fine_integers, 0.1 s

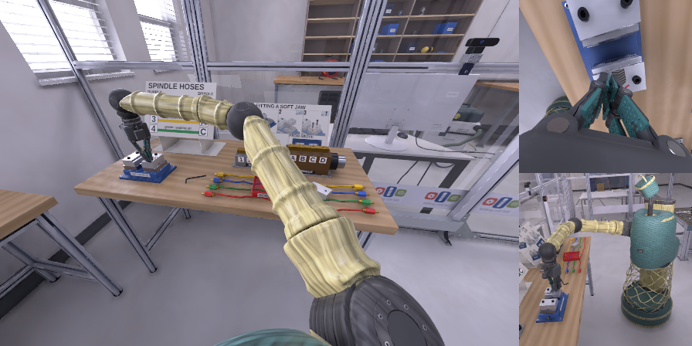R 956 -143 113, 0 -1 -100, 11 -99 1, 3. Base. Head -42 34. Camera 116 -61 482, 62 -55 -56, -67 -74 0
95589,-14317,11342,31310,1788,-5,332,0,0,0,-7335,5929

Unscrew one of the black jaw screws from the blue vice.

95605,-14064,11295,31277,2062,8,4,10,1,2,-7330,5928
